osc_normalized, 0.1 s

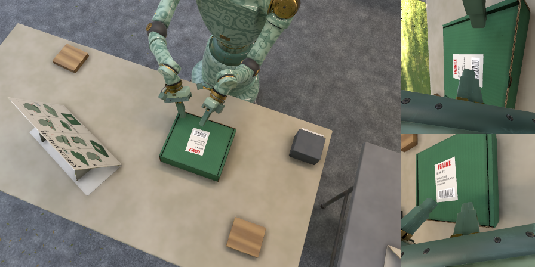R 682 40 859, 39 46 -80, 29 -88 -37, 0. L 682 134 865, 73 -14 -67, -66 11 -74, 0. Base. Camera 1245 391 2140, -37 -17 -91, -45 89 1

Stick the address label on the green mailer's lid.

[-0.070, -0.086, 0.092, 0.000, 0.000, 0.000, 0.65, -0.078, 0.067, 0.070, 0.000, 0.000, 0.000, 0.62, 0.000, 0.000, 0.000]
